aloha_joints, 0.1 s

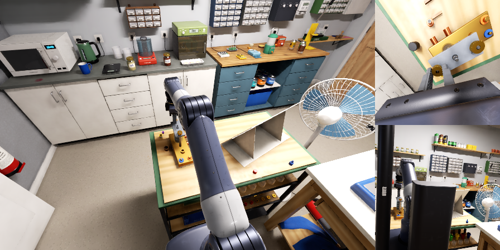R joints -3 65 33 0 82 -76, 706 28 165, 0 0 -100, -98 20 0, 25. Torso joints 578. Base. Camera 23 133 759, 71 -19 -68, -25 -97 0
[-0.044, 1.134, 0.574, -0.004, 1.436, -1.322, 0.23, 0.578, 0.000, 0.000, 0.000]

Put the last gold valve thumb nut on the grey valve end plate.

[-0.044, 1.138, 0.580, -0.004, 1.425, -1.322, 0.00, 0.578, 0.000, 0.000, 0.000]
